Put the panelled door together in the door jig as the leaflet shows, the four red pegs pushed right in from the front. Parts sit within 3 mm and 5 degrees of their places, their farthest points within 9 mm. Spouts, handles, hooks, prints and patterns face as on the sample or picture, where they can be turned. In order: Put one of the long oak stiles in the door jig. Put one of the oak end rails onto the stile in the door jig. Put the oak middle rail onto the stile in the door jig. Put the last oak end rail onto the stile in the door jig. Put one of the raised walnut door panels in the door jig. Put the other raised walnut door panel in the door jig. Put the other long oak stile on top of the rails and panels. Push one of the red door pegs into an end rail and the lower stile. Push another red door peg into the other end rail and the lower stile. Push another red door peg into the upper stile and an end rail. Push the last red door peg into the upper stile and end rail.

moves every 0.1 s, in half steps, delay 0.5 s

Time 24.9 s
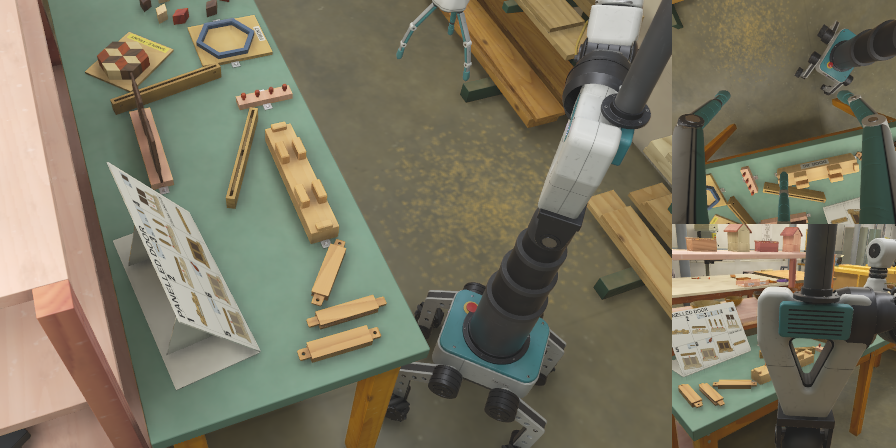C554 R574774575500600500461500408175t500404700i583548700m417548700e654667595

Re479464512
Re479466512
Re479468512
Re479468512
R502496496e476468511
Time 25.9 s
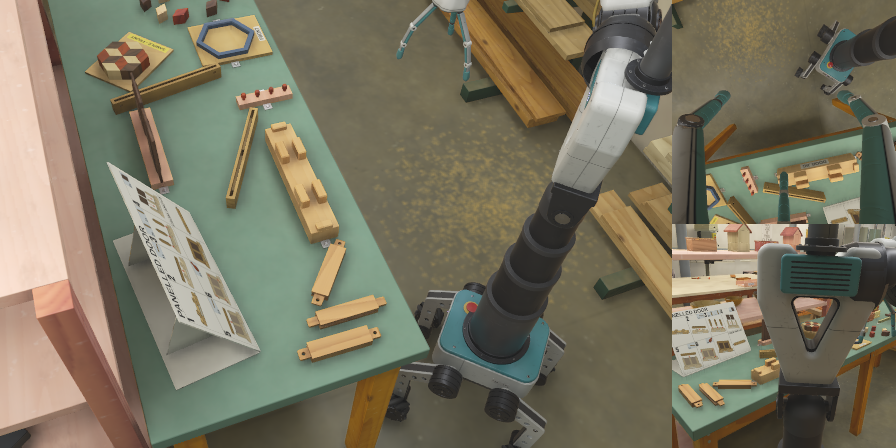C554 R574774575500600500461500408175t500404700i583548700m417548700e643649598

Re486486508
Re489486509
Re491490507
R500496497e493492508
Re495494507
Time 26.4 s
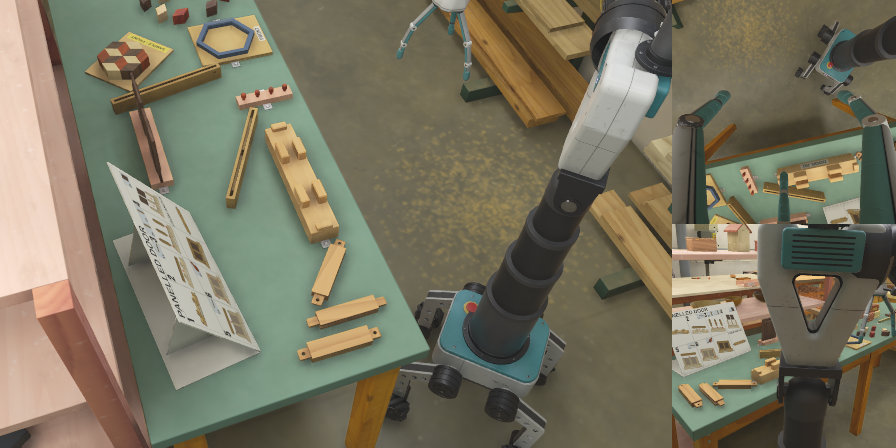C554 R574774575500600500461500408175t500404700i583548700m417548700e636642599

hold
Re499496506
hold
hold
hold
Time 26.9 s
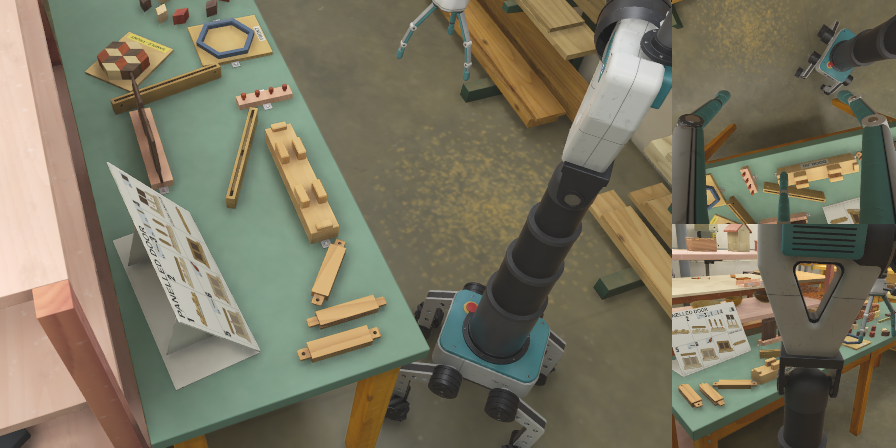C554 R574774575500600500461500408175t500404700i583548700m417548700e633638599

hold
B500500502
B500500508
R500496497 B500500519
B500500531
B500500542
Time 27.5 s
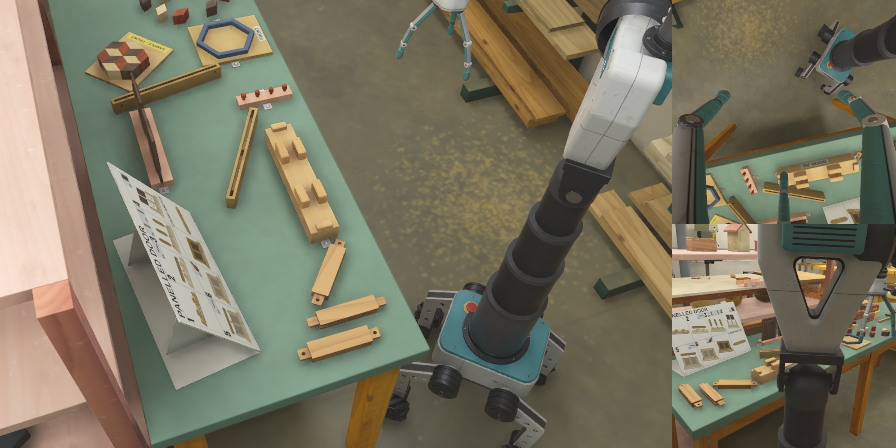C554 R574774575500600500461500408175t500404700i583548700m417548700e631637599

B500500551
B500500560
B500500567
B500500571
B500500575
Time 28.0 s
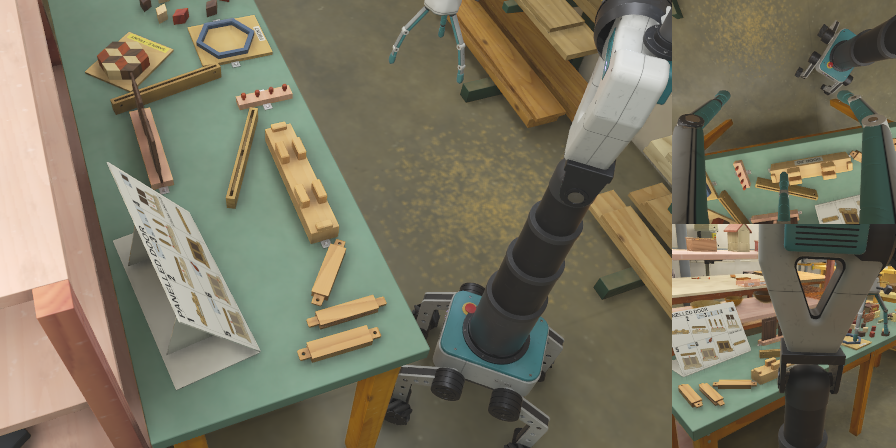C554 R567774570500600500468500405175t500404700i583548700m417548700e625637599

B500500577
B500500577
B500500575
B500500571
B500500566
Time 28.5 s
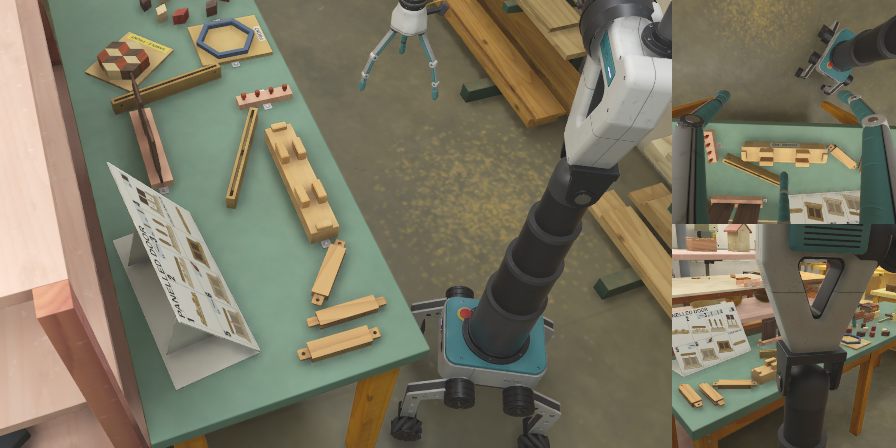C554 R547774549500600500492500400175t500404700i583548700m417548700e597637592

B500500559
B500500551
B500500541
B500500531
B500500520
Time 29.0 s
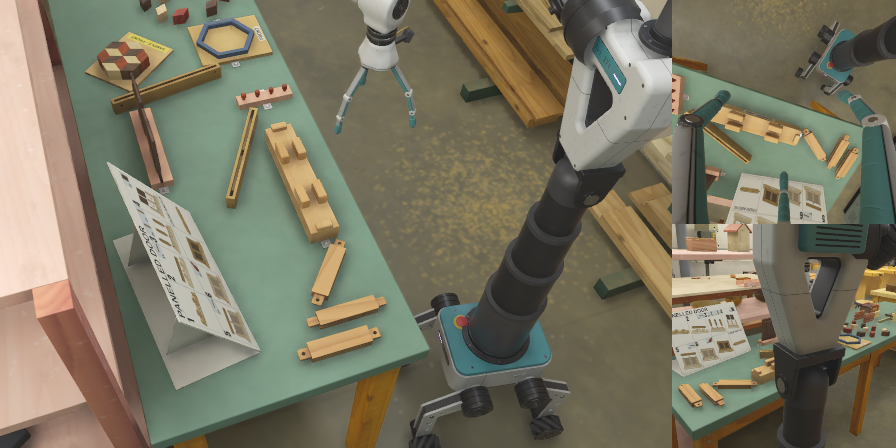C554 R530774520500600500520500402175t500404700i583548700m417548700e566637575

B500500509
hold
hold
hold
hold
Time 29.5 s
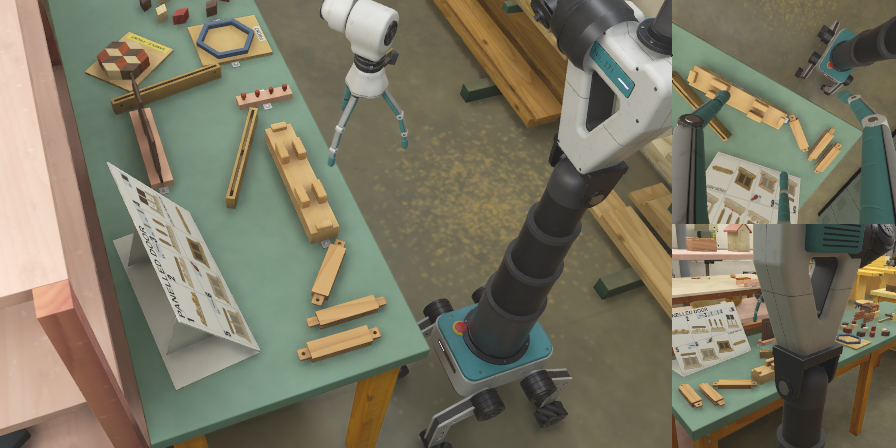C554 R525774502500600500536500407175t500404700i583548700m417548700e549637560

R500496497498500501500
R499492498496500501500e505504516
R494488499493500501500e511504524
R490484500490500500500e515504532
R486480498487500500500e518506536
